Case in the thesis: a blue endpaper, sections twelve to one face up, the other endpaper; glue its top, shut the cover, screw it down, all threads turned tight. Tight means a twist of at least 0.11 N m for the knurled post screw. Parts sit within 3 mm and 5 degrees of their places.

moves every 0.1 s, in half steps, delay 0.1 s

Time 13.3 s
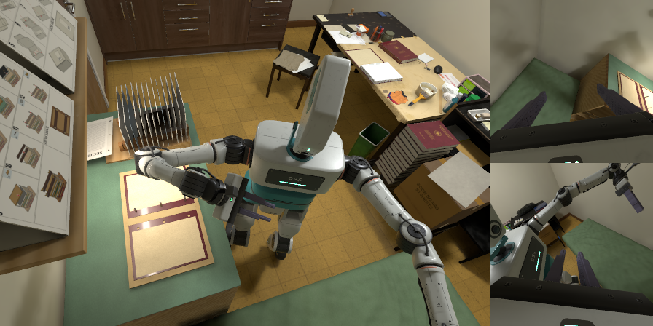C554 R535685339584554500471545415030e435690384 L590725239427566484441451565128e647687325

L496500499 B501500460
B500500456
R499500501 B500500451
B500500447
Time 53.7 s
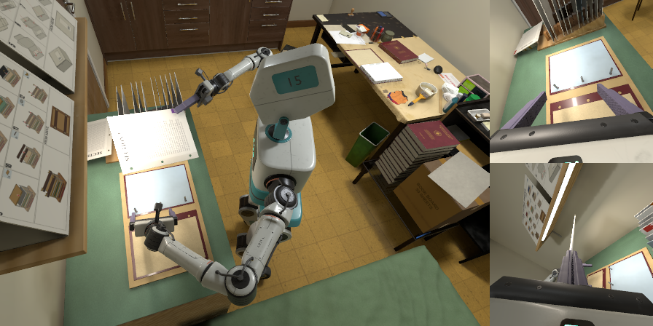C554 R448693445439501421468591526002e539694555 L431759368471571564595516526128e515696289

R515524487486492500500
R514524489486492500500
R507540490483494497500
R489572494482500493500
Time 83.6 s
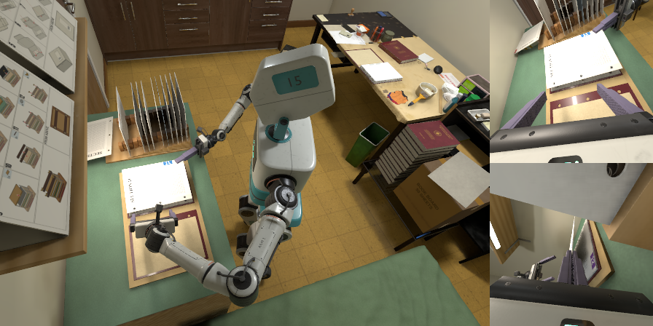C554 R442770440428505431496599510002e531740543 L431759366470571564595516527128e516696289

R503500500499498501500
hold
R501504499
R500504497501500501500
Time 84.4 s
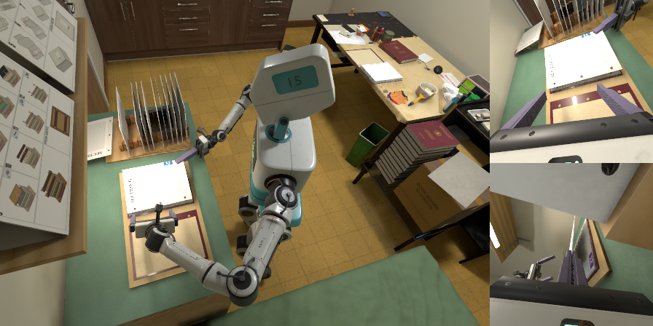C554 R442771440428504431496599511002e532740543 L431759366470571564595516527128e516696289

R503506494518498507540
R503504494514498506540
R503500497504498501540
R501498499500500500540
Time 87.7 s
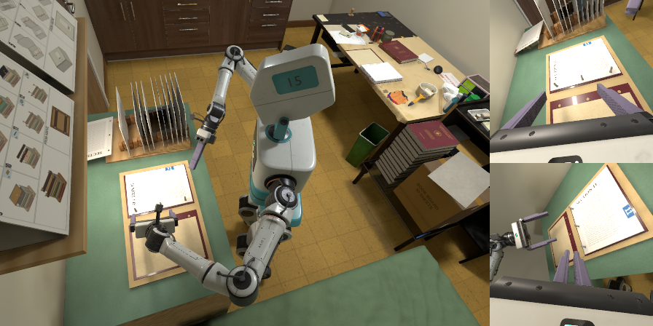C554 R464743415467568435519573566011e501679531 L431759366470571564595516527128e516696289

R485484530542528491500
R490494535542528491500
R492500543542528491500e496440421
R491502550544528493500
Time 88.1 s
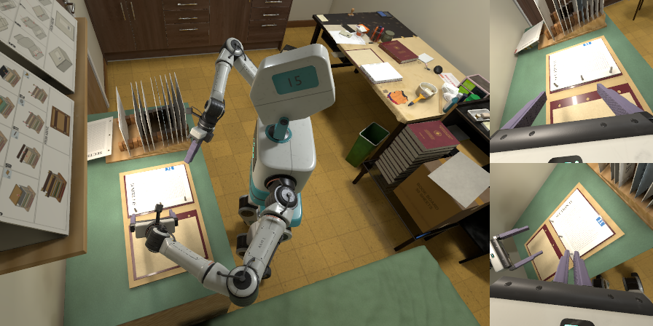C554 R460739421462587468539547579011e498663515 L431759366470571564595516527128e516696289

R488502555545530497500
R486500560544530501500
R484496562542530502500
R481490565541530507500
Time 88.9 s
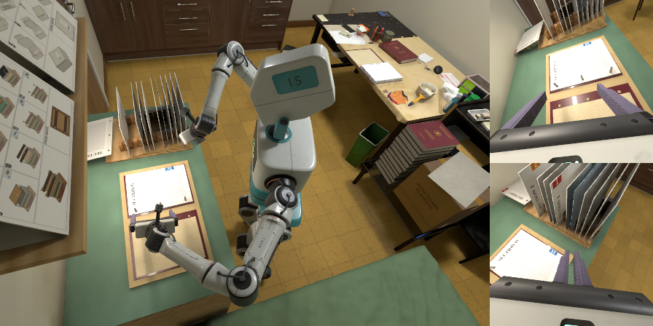C554 R454736448463583543575499566011e498649485 L431759366470571564595516527128e516696289

R477456567538530521500
R479446564536530524500
R482440561534530525500
R485446552530524521500
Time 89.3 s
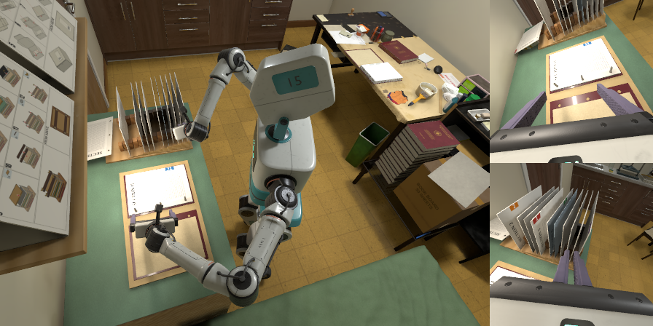C554 R449726462466561572589496546011e499648474 L431759366470571564595516527128e516696289

R488458538523518517500
R493476521514510511500
R499492507
hold
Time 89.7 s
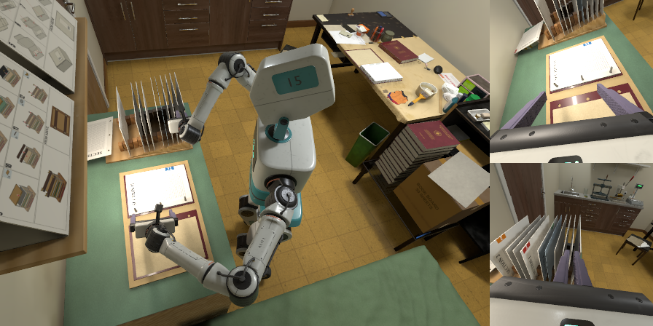C554 R446717471471543585595501532011e500648468 L431759366470571564595516527128e516696289

R500500500
hold
R496504507
R493510516
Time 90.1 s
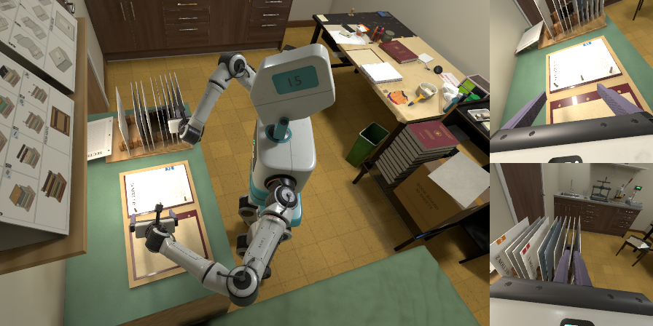C554 R446717471471543586595501532011e500648468 L431759366470571564595516527128e516696289

R492514526500502500500
R490516533e496502510
R488518535
R488518535
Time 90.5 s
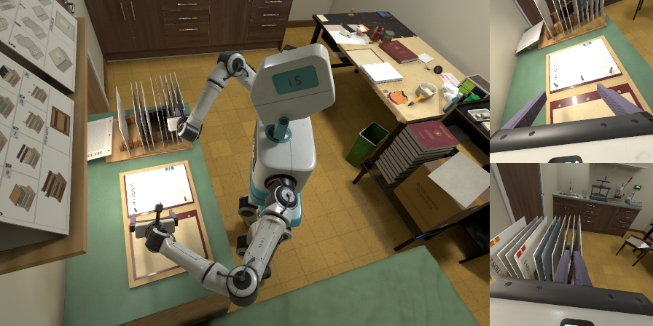C554 R444720477471542586595501531011e499649470 L431759366470571564595516527128e516696289

R490516530
R492512523
R494506511
R499502504
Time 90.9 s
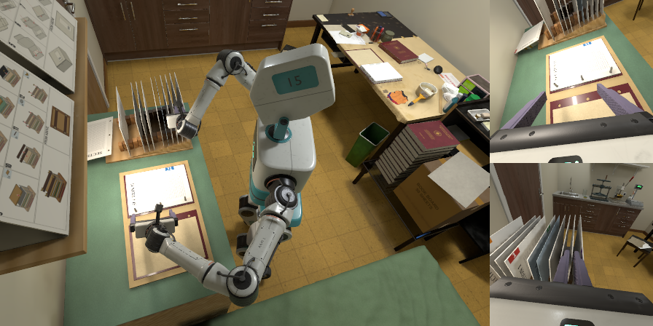C554 R442723483471543586595501531011e498649474 L431759366470571564595516527128e516696289

hold
R500500500501500499496
hold
R500500500500500500496
R500500500500500500497
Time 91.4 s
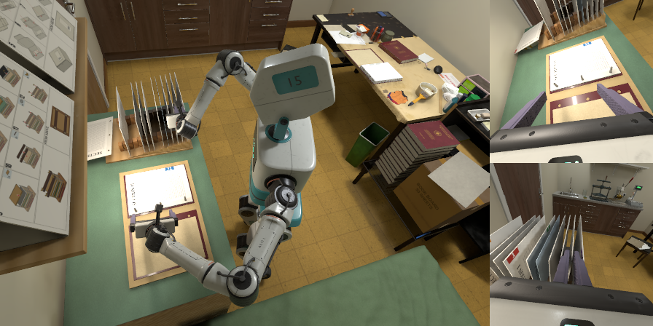C554 R442723484472542586595500531008e498650474 L431759366470571564595516527128e516696289

hold
hold
R500500500500500500497
hold
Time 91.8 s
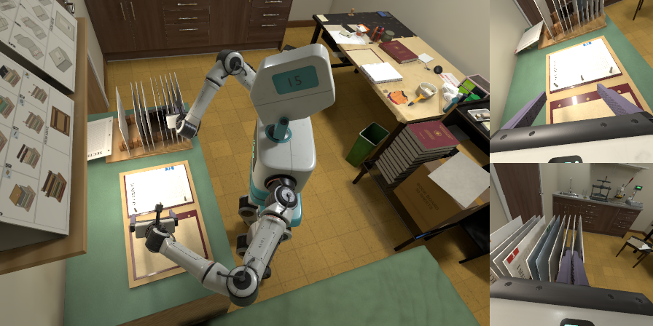C554 R442723484472542586595500531002e498650474 L431759366470571564595516527128e516696289

hold
hold
R500480500503500503500
R500460500507500504500
R500440500510500504500
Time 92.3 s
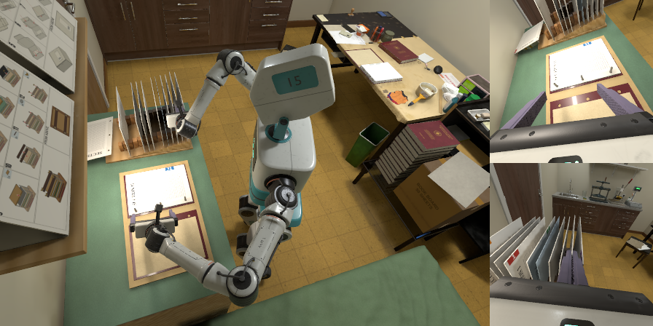C554 R442720484472541587595500531002e498649474 L431759366470571564595516527128e516696289

R500428500513500504500
R499414501511500506500
R499404501510500504500
R500398500509500503500
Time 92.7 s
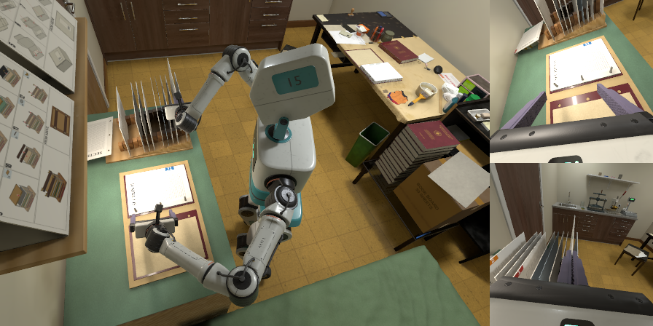C554 R442704484470534589595500531002e503644473 L431759366470571564595516527128e516696289

R500394500
R499388501509500503500
R500388503513500504500
R500388500516498507500e537480483
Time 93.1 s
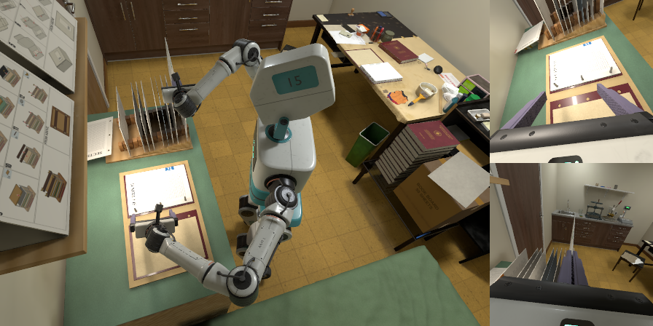C554 R442680484470529591595500531002e511638474 L431759366470571564595516527128e516696289

R499390501517498508500e537482483
R490412507509492511500
R479438513496486516500
R469466520482478519500
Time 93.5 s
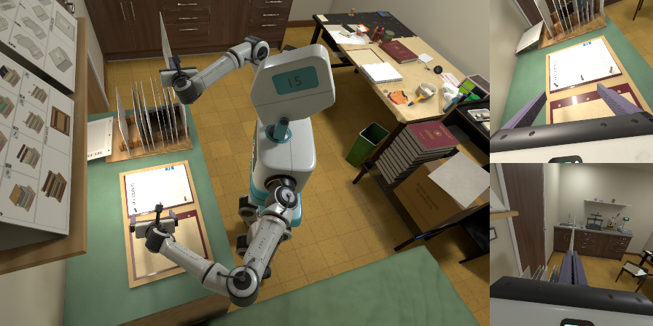C554 R441659485465521591594504535002e518634473 L431759366470571564595516527128e516697289

R463484520471472521500e515492590
R465494516466470523500e508504606
R468500510466470520500e502518606
R470502502466470520500e495530605
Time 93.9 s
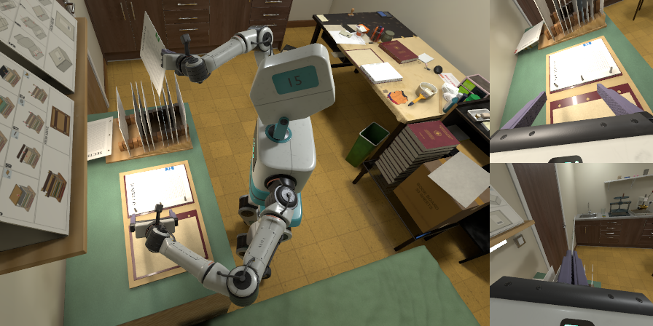C554 R433656489442532575582528550002e523633490 L431759366470571564595516527128e516696289

R473502496465472519500e498532596
R479506490465472516500e504536588
R483508483465470516500e501546585
R488512477463470514500e504550582
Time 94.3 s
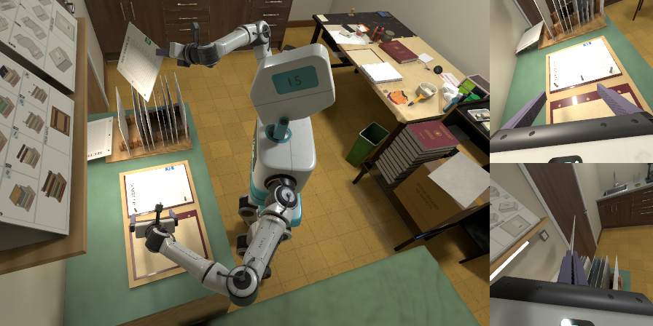C554 R428657487423540550564553556002e523640512 L431759366470571564595516527128e516696289

R491516472463470512500e511548575
R497520466465468510500e515548568
R502524460465466510500e516554566
R507530456465466507500e516558561
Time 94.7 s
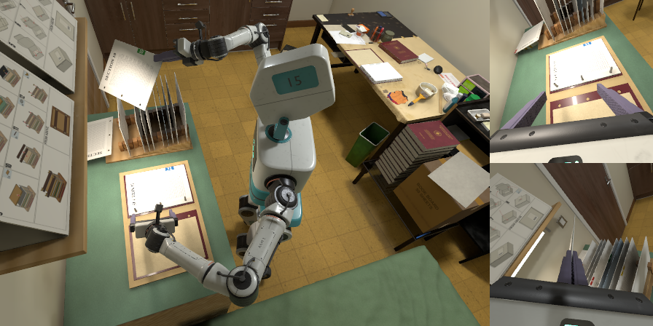C554 R426661481411542517544574551002e525651529 L431759366470571564595516527128e516696289

R512534453465466505500e515562556
R519540449465466505500e517566554
R526546445466464503500e520568551
R533552443466462500500e522572546
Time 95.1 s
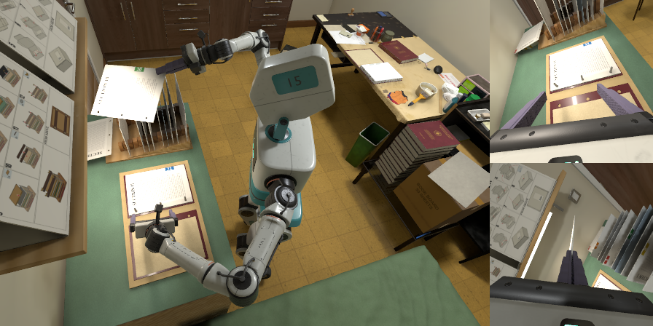C554 R430669470409538481528588539002e529664542 L431759366470571564595515527128e516697289

R539558443466462500500e526574542
R548568446469462500500
R552576450472464500500
R553582457475468500500
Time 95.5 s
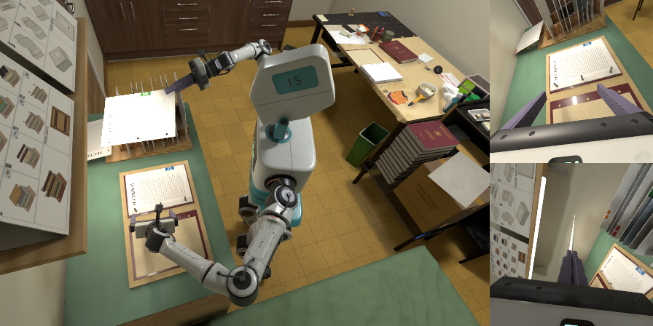C554 R439683458420528448519596523002e535681551 L431759366470571564595515527128e516696289

R553588466479472502500
R548592477484478502500
R542594485490482502500
R534600494497486503500
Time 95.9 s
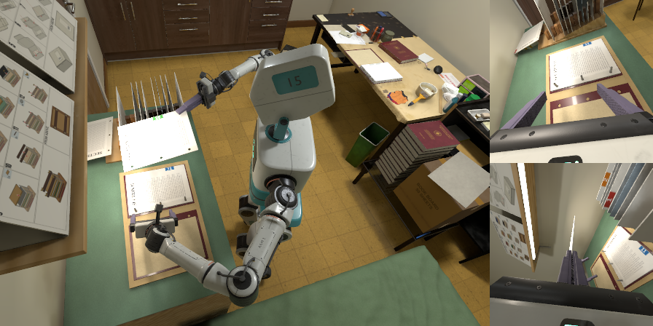C554 R450703451431518429514598512002e543696556 L431759366470571564595516527128e516696289

R528604500503490503500
R521606501506490503500
R514602500509492503500
R506580497506494503500
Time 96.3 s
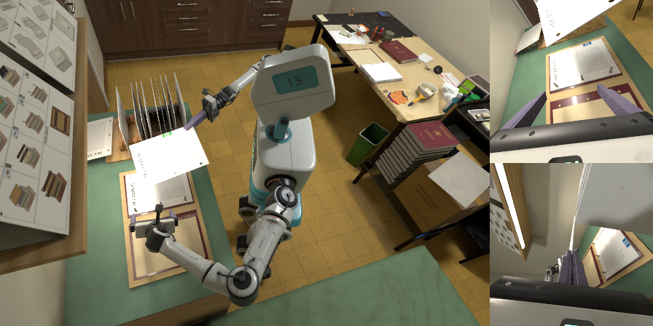C554 R455726451437518424510598515002e548702556 L431759366470571564595516527128e516696289

R503556494503496503500
R500544494503498503500
R499542496503498503500
R497546492501498504500
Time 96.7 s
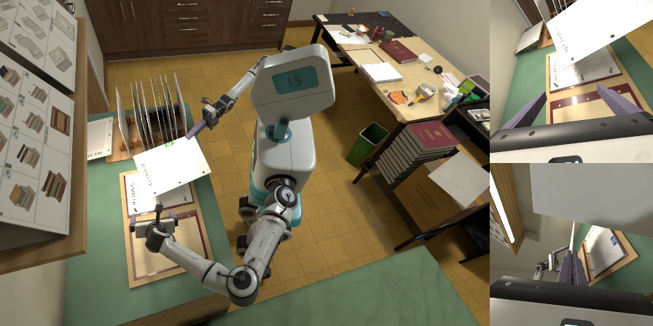C554 R456738450440520422508598519002e545704556 L431759366470571564595516527128e516696289

R486564483497500509500
R474582475494502511500
R460588469493508513500
R452582469493516513500
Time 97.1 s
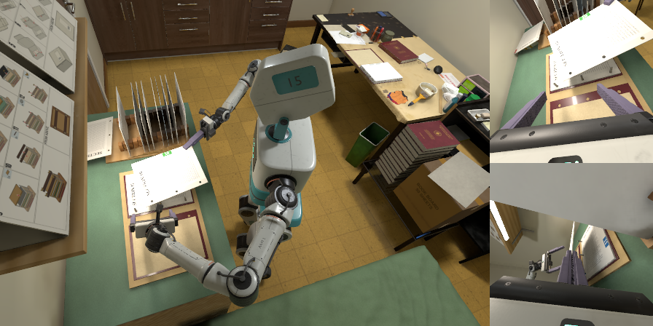C554 R451754446438513423501599516002e535710554 L431759366470571564595516527128e516696289

R455566475493518510500
R464546482496516507500
R480522492497510503500
R494506497
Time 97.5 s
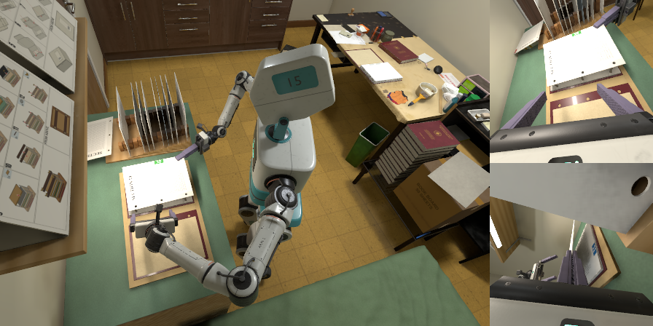C554 R443767441428506431497599512002e520723546 L431759366470571564595516527128e516696289

R500498500499500501500
hold
hold
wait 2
R501498499
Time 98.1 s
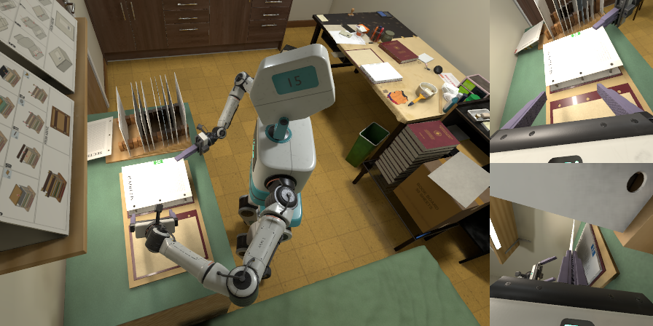C554 R442767441428506431496599512002e519724545 L431759366470571564595516527128e516696289

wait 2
R501504496496498501500
R500512492
R500512494
hold
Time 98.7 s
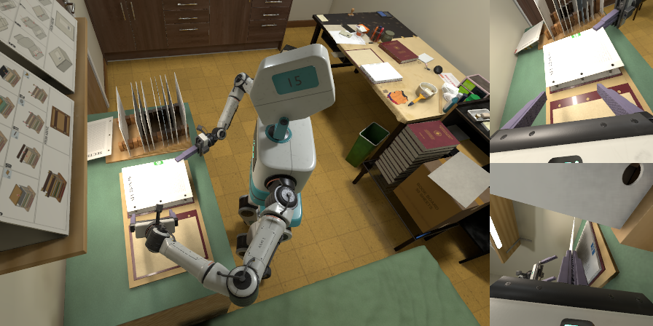C554 R442768440428504430496599510002e518725544 L431759366470571564595516527128e516696289

R500504500
R500506500
R500506500
hold
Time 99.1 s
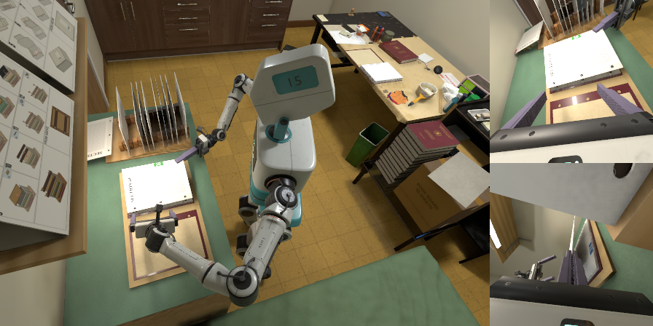C554 R442770440428505431496599511002e518726544 L431759366470571564595516527128e516696289

hold
R499500499
R500500497
hold
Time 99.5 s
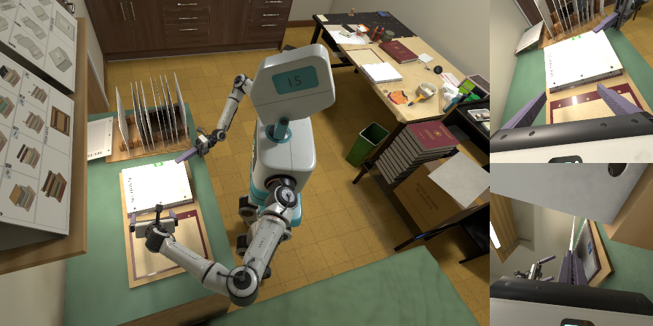C554 R442770440428505431496599511002e518726543 L431759366470571564595516527128e516696289

R503498500
R503500500
R501502501
R500504500
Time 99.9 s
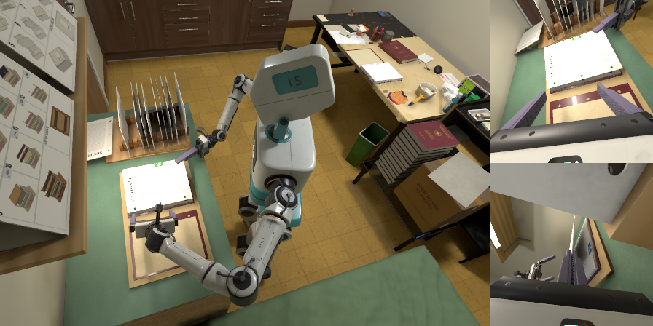C554 R442771440428505431496599511002e518726543 L431759366470571564595516527128e516696289

R500502500501498501500
R501500499
hold
hold
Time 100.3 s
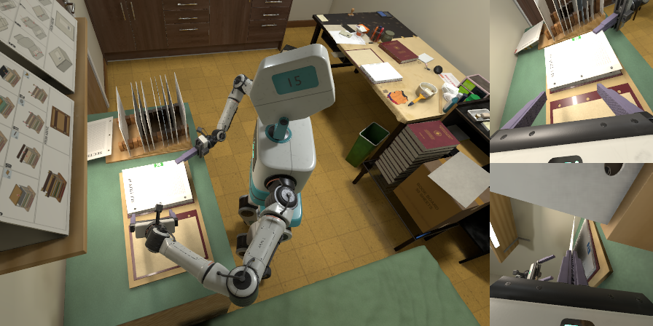C554 R442771440428505431496599511002e518726543 L431759366470571564595516527128e516696289

hold
R501502496507498504500
R501506496516500507540
R503504497513500504540
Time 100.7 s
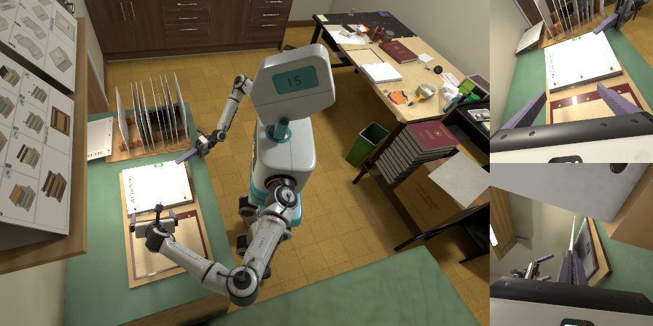C554 R442772439428507431494599516002e518727543 L431759366470571564595516527128e516696289

R500498500504500501540
R500498500500498500540
R500500500499498501524
hold
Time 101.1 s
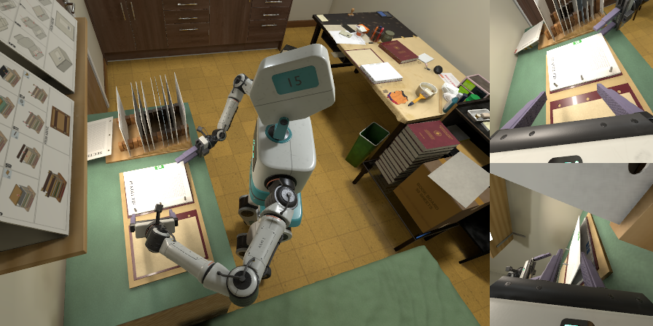C554 R443772439428509431493598520042e518726543 L431759366470571564595516527128e516696289

hold
hold
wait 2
R511500514
R524500529
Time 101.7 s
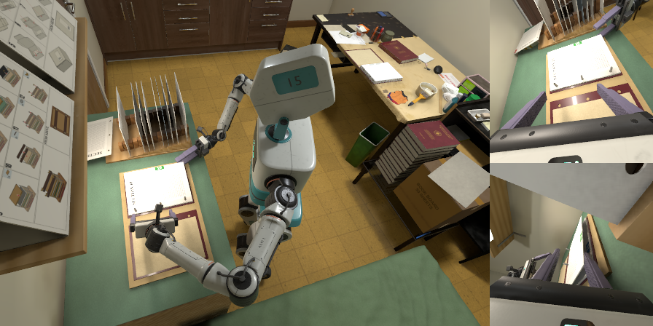C554 R443772439428508431492598519058e518726543 L431759366470571564595516527128e516696289

R531500536
R530496535
R529486531
R526472520497500500492
